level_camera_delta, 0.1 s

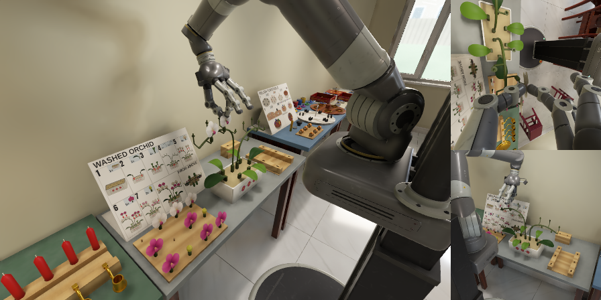R 1 251 739, 34 90 -28, 69 -44 -57, 1, tips 0 -12 174, 30 95 176, 0 12 178, -30 95 176. Base. Camera 642, 1 48 88, 100 -3 0

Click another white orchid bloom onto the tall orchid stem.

R497492501500500500504t500497500m500502500r500502500 B500500500
